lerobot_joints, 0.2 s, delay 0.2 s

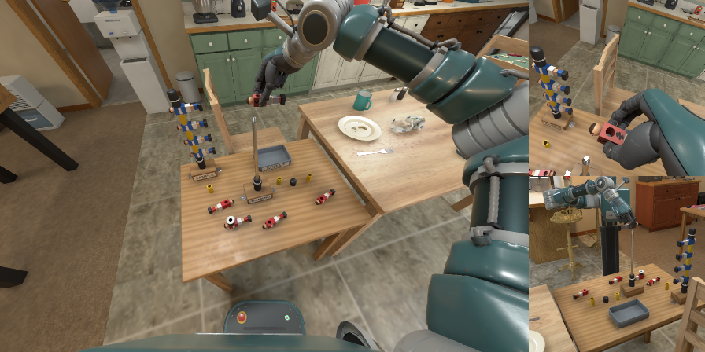R joints 103 37 -81 94 87 -66 56, 592 11 414, -10 38 -92, 98 22 -2, 18, tips 14 28 125, 23 61 125, 7 61 126, -10 42 56, -22 42 51. Torso joints 638. Base. Head 0 51. Camera 129 -2 653, 62 1 -78, 1 -100 0
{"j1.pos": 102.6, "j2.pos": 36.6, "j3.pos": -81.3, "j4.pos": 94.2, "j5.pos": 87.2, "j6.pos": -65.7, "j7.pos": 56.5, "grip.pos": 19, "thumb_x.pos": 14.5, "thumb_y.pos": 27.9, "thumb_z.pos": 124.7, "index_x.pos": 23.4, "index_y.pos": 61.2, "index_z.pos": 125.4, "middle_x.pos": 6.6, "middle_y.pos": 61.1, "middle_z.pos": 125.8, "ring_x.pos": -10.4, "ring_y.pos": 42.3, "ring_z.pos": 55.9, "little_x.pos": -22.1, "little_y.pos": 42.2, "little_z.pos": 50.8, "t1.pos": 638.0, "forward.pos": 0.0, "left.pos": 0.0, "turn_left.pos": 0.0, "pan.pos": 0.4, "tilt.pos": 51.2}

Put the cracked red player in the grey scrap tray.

{"j1.pos": 96.2, "j2.pos": 34.4, "j3.pos": -86.2, "j4.pos": 87.2, "j5.pos": 75.5, "j6.pos": -59.3, "j7.pos": 64.0, "grip.pos": 3, "thumb_x.pos": 16.8, "thumb_y.pos": 43.7, "thumb_z.pos": 120.9, "index_x.pos": 22.4, "index_y.pos": 54.7, "index_z.pos": 123.6, "middle_x.pos": 6.1, "middle_y.pos": 53.7, "middle_z.pos": 122.9, "ring_x.pos": -10.6, "ring_y.pos": 42.6, "ring_z.pos": 55.8, "little_x.pos": -21.7, "little_y.pos": 42.2, "little_z.pos": 50.6, "t1.pos": 638.1, "forward.pos": 0.0, "left.pos": -0.1, "turn_left.pos": 0.0, "pan.pos": 0.3, "tilt.pos": 51.2}
